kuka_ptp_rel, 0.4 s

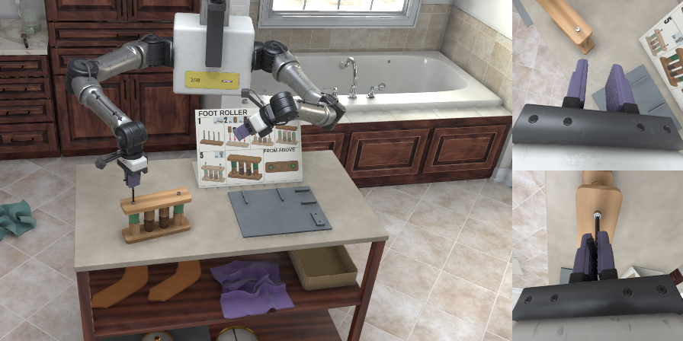R joints 96 38 -106 80 97 -79 93, 615 -261 225, -1 0 -100, -80 -60 1, 5. L joints 76 30 -56 85 114 -88 112, 554 78 381, -24 -69 -68, -85 49 -19, 26. Torso joints 379. Base. Camera 2155 -98 1281, -83 12 -54, 9 99 9

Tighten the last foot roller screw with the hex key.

R: PTP_REL {A1 -0.64, A2 -0.07, A3 -0.04, A4 -0.12, A5 -0.38, A6 0.53, A7 0.02}
R: GRIP(0.0)
